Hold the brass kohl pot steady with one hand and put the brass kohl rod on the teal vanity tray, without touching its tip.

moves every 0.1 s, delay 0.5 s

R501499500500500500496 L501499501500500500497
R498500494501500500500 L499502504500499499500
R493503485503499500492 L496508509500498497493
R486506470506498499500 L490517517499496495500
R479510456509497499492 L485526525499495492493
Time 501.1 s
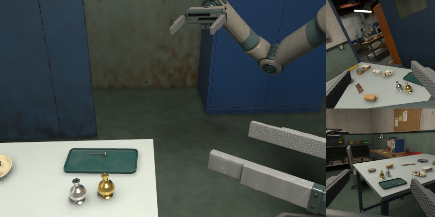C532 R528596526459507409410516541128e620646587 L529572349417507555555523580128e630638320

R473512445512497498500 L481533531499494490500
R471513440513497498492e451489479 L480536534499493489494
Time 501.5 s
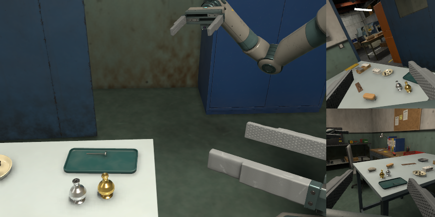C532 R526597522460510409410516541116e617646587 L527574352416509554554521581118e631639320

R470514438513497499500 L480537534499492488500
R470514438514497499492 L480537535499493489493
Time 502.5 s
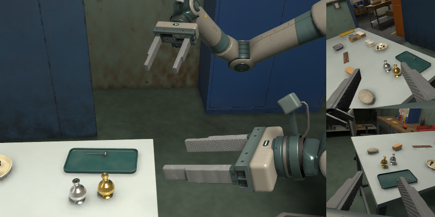C532 R501608474470542414407507536075e579633565 L510604378415538536542508590085e619637320

R471516440513497498500 L477537531499493489500
R472520441513497499500e472467439 L474537529499494489500
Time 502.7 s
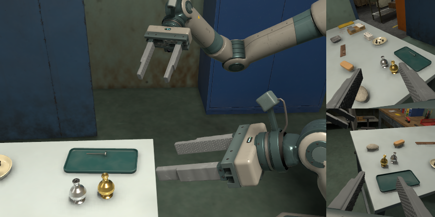C532 R497610466472547416406506535067e575631561 L507609382416542533539506592078e616637321

R476524445512497499500e479472441 L474535525499494490500
R480526451510498499500 L475532521499495492500
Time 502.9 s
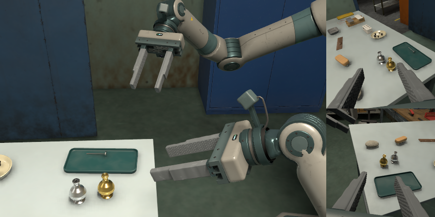C532 R492612456474553420406504533059e568627553 L504615388417548530536504593071e608639325

R485524461508499500500 L478526516499496494500
R490521470506499500500 L483520512499497495500
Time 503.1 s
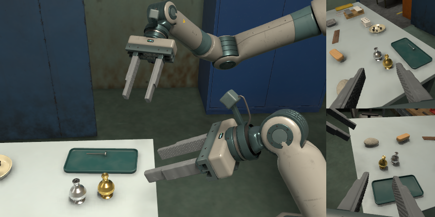C532 R487615447477559423405503531050e562621545 L500621393419553526532503595066e602641330

R494514481 L489513508
R498508490
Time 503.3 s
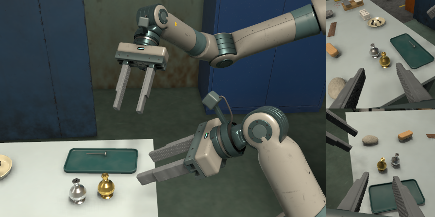C532 R482619435479566428404502529050e555613530 L495629399422559522528501596066e593644338

hold
R501500499
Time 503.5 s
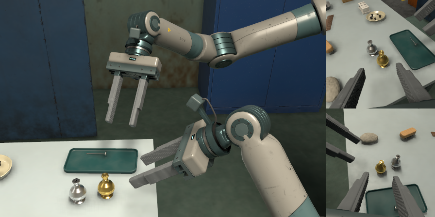C532 R479623428481570431404501528050e553610523 L490634401424562520525500597066e589646343

hold
hold
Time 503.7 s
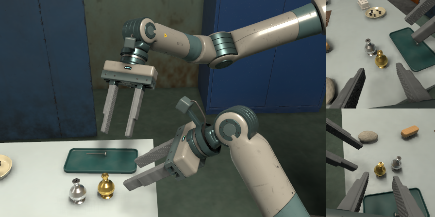C532 R477626424481572433404500527050e552608518 L488637403425564518524500597066e587647346

hold
hold
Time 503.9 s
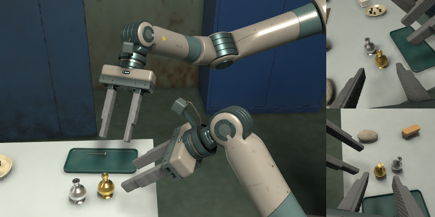C532 R477627423481572433404500527050e552608518 L487637403426564518524500597066e587647346

R502498501 L501498501
R503497501 L502497501
hold
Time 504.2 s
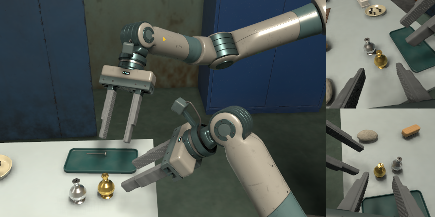C532 R477628422481572433404500527050e552608517 L487637403426564518524500597066e587647346

hold
L501498501
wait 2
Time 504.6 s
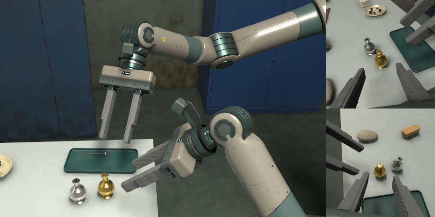C532 R477627422481572433404500527050e552608517 L487637403426564518524500597066e587647346

R500501498500500500497 L494506503
R499504495500500500490 L486514505
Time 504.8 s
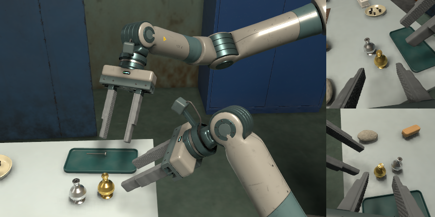C532 R477627422481572433404500527050e552608518 L488637403426564518524500597066e586647346

R498508489 L473526508
R496512485500500500494 L465533509500500500500
R496514483 L466533509
R495515483500500500496 L473528508
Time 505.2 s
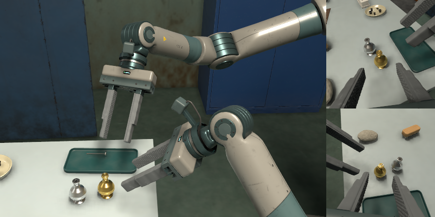C532 R477627422481572433404500527049e552608517 L487637403426564518524500597066e586647346

R496512484 L481519505
R497510487 L488512504500500500490
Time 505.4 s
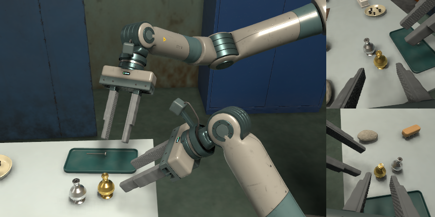C532 R477628422481572433404500527040e552608517 L486639404426564518524500597066e586647347

R498507489 L493506502
R499505493
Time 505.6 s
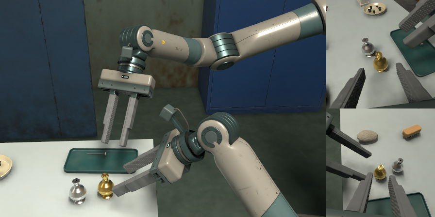C532 R476630419481572433404500527034e552608513 L479645405426565518524500597066e585649351

hold
R501500498500500501497 L501499501
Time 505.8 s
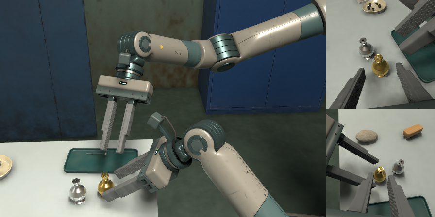C532 R475633416482572433404501527030e553608510 L474650406426565518524500597066e584650353

R501499500500500501497 L501499501
L501499501500500500477
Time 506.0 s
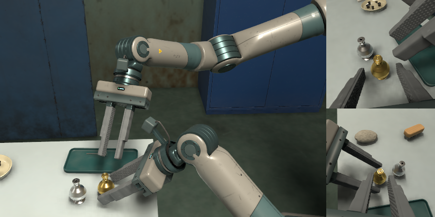C532 R474635413482572433404501527030e553607508 L472652407426565519524500597056e584650354

hold
hold
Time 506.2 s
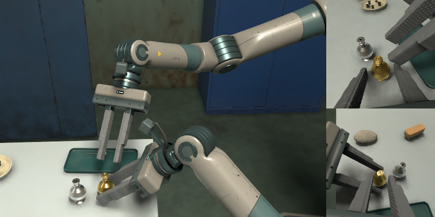C532 R474636412482572433404501527030e553607508 L472653407426565519524500597056e584650354

hold
hold
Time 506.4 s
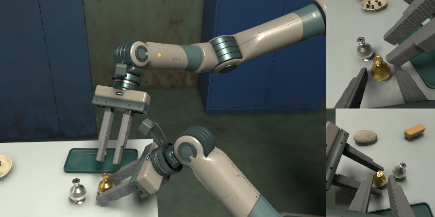C532 R474636412481572433404500527027e553607507 L472653407426565518524500597056e584650354

hold
hold
hold
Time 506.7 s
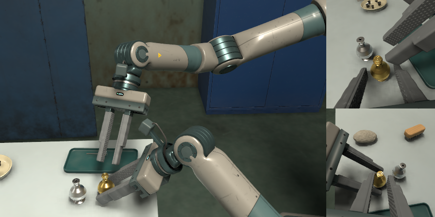C532 R474636412481572433404500527027e553607507 L471653407426565519524500597056e584650354

R500501495 L501498501500500501492
R499503489
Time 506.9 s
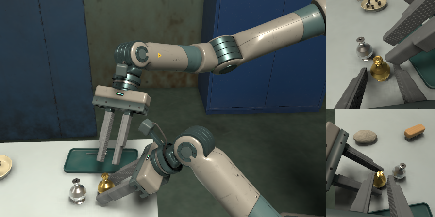C532 R474636412481572433404500527027e553607507 L471653407426565519524500597041e584650354

R498504484
R498505484500501500500
R498504486 L501499501500500500500
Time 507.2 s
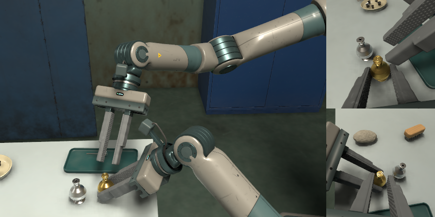C532 R474636412481572433404500527027e553607507 L471653407426565519524500597039e584650354

R499503490
R500501494500500500500
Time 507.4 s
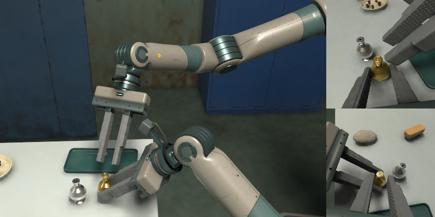C532 R473636411481572433404500527027e553607507 L471653407426565519524500597039e584650354

R501500497
hold
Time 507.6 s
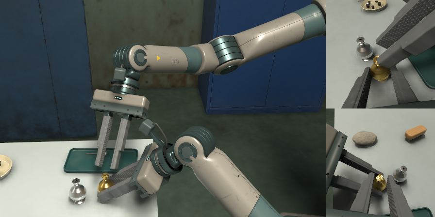C532 R473638408481572433404500527027e553606503 L471653407426564519524500597039e584650354

hold
hold
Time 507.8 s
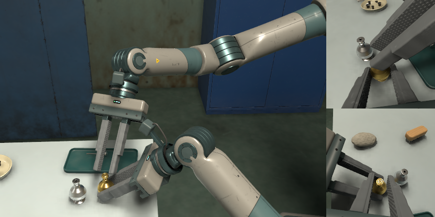C532 R472638406481572433404500528027e553605501 L471653407426564519524500597039e584650354

R501499501500500500496
hold
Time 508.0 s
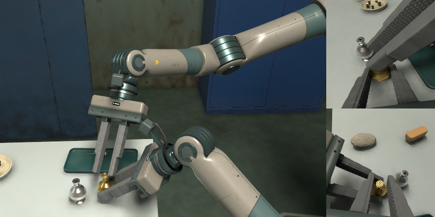C532 R472639405481572433404500527027e553604499 L471653407426564519524500597039e584650354

R501498501500500500485
R502498501
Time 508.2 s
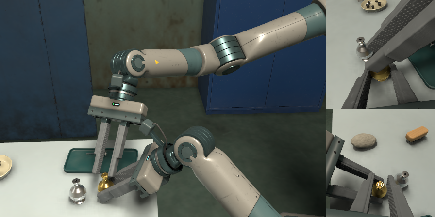C532 R472639404481572433404500527027e553604499 L471653407426564519524500597039e584650354

hold
hold
R501499501500500500495
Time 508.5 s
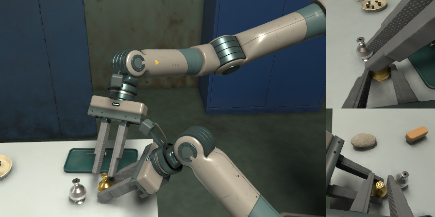C532 R472639404481572433404500527024e553604499 L471653407426564519524500597039e584650354

hold
hold
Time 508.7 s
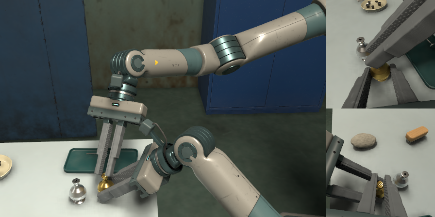C532 R472639404481572433404500527014e553604499 L471653407426564519524500597039e584650354

hold
R502492501
R502484501
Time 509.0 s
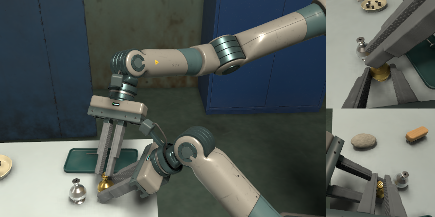C532 R472639404481572433404500527014e553604499 L471653407426564519524500597039e584650354

R502473501
R502464502
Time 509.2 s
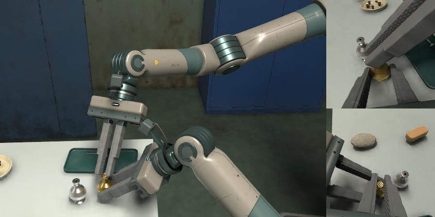C532 R472639404481572433404500527014e553604499 L471653407426564519524500597039e584650354

R501459502e495480497
R501457502
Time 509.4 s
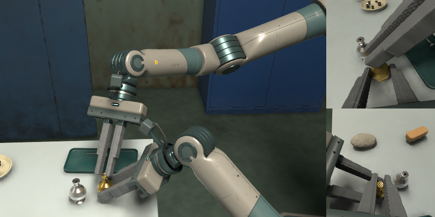C532 R472638404481572433404500527014e553604499 L471653407426564519524500597039e584650354

R501459506499502501500
R500464511498505502500
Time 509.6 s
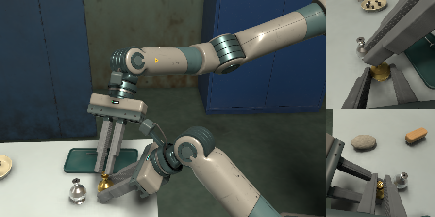C532 R472636404481572433404500527014e553603499 L471653407426564519524500597039e584650354

R498479516496509503500
R497493517493512504500
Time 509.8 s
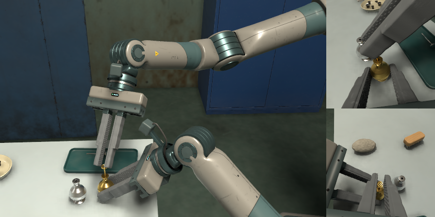C532 R472629405481572433404500528014e551599500 L471653407426564519524500597039e584650354

R496505518491516505500
R496510519490519507500
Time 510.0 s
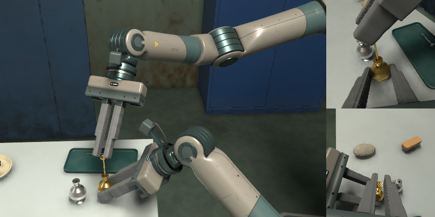C532 R472622405481572433404500528014e550596500 L471653407426564519524500597039e584650354

R496512521490520507500
R496512522489521508500e522552521
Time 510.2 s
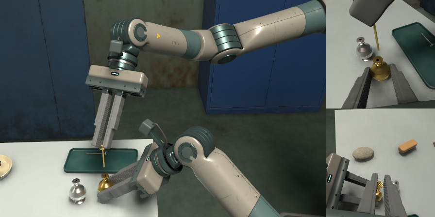C532 R471618407477571433405499532014e550597503 L471653407426564519524500597039e584650354

R496512522489521507500
R496512522489521508500
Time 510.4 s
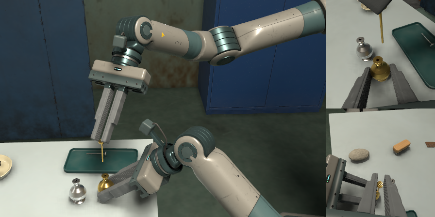C532 R470618410470567433408498539014e551603508 L471653407426564519524500597039e584650354

R496512523489521508500
R496514524490520508500
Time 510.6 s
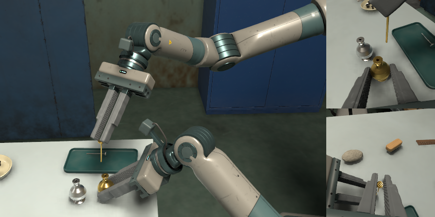C532 R470620413459562433413497550014e554611513 L471653407426564519524500597039e584650354

R497520526491517506500
R498526527493514505500
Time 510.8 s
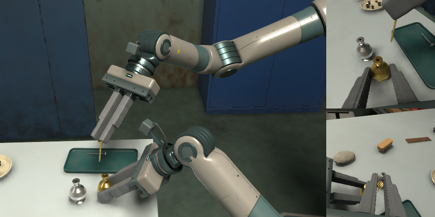C532 R469622416450557435420497560014e557619516 L471653407426564519524500597039e584650354

R499528524
R500524519498505502500
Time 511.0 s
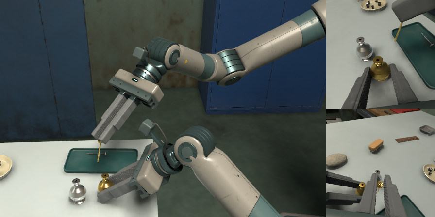C532 R468624420440551438427498569014e562626517 L471653407426564519524500597039e584650354

R500516512
hold
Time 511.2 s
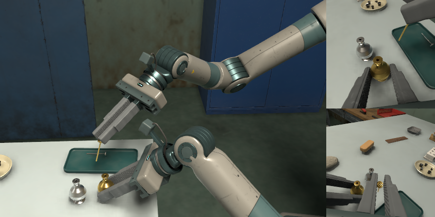C532 R467626423433546441433499574014e564630518 L471653407426564519524500597039e584650354

hold
hold
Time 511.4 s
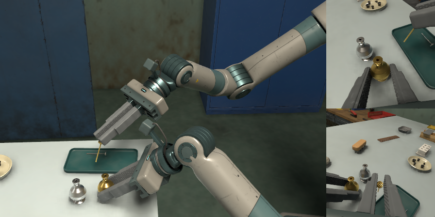C532 R467631427428542445439500579014e569637519 L471653407426564519524500597039e584650354

hold
R503504502
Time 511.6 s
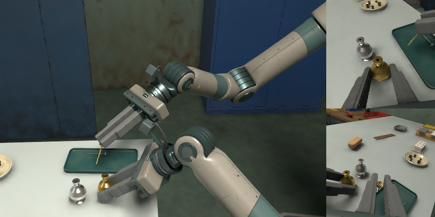C532 R467635430426541446441500581014e573641520 L471653407426564519524500597039e584650354

R506508504
R510510507501500499500
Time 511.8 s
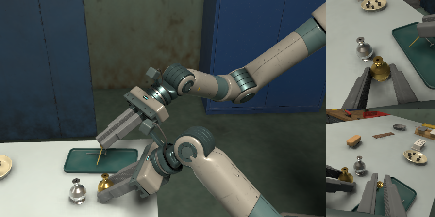C532 R466636431426541446441500581014e573642521 L471653407426564519524500597039e584650354

R513509509502500498500
R515508511503500495500
R517510512505500493500
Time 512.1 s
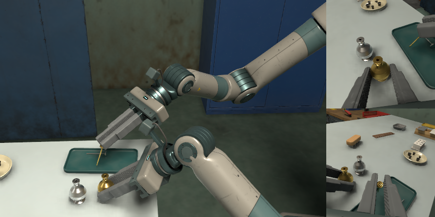C532 R467637431426541446441500581014e573642521 L471653407426564519524500597039e584650354

R518514513507500490500
R518517513508500489500
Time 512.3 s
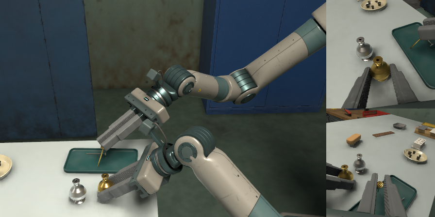C532 R467638431426541447441500581014e574643521 L471653407426564519524500597039e584650354

R516520511508500489500
R513522509507500490500
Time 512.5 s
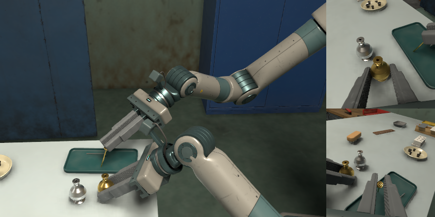C532 R469640433427543447441500581014e575644522 L471653407426564519524500597039e584650354

R509519506506500492500
R506515504504500494500
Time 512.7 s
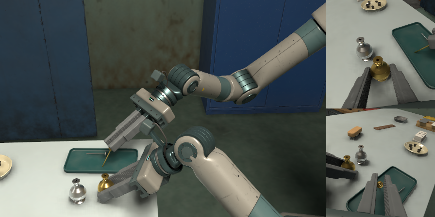C532 R472642435429548449442500581014e575644524 L471653407426564519524500597039e584650354

R504508503
R502504502501500498500
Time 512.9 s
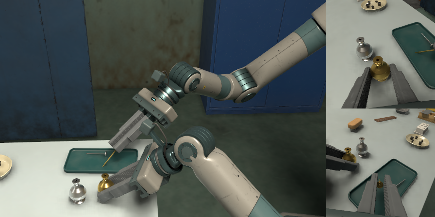C532 R475645437432555451442500581014e575643525 L471653407426564519524500597039e584650354

hold
hold
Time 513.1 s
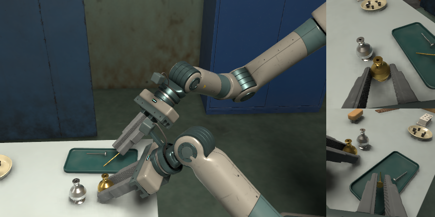C532 R477649438435560453442500581014e574643525 L471653407426564519524500597039e584650354

hold
R501499501500500500510
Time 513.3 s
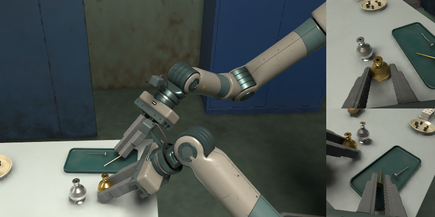C532 R477651438437562454442500581014e574643525 L471653407426564519524500597039e584650354

R501499501500500500508
hold
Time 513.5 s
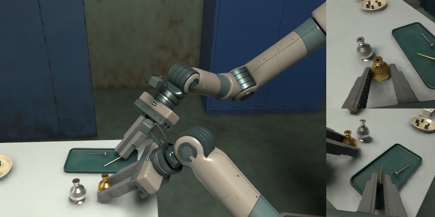C532 R477651438437563454442500581014e574643525 L471653407426564519524500597039e584650354

hold
R501497501 L501498500500500500527
R503492502
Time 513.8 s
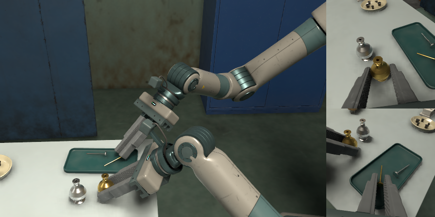C532 R477651438437563454442500581014e574642525 L471653407426564519524500597039e584650354

R505485503 L501498500
R508475506
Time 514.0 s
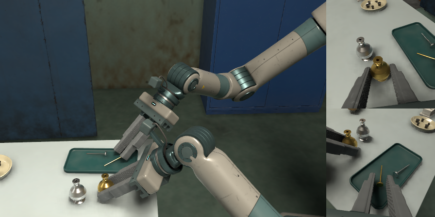C532 R477651438437563454441500581022e574642525 L471653407426564519524500597039e584650354

R511467508 L502498501
R515460511 L506494500
